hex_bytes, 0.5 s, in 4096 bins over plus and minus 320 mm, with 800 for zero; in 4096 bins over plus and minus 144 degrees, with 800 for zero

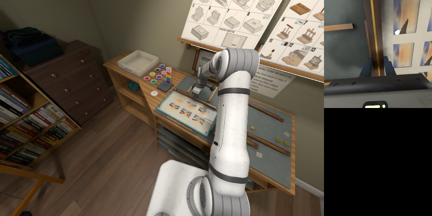R 254 653 614, 0 100 0, -58 0 -82, 29. Base. Camera 1526, 0 78 62, 100 0 0

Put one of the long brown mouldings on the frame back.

7FD8018167FE8017FF985800800800
